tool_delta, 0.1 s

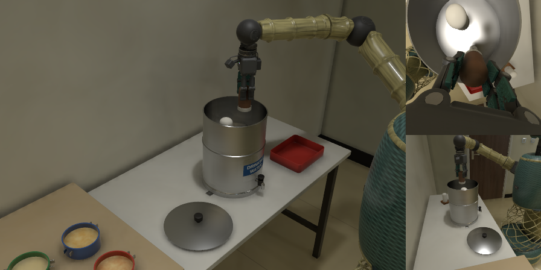R 163 716 1476, 1 100 0, -11 0 99, 46. Camera 1093, 0 52 85, 100 -1 0

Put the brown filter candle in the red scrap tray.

R474506457499500525490
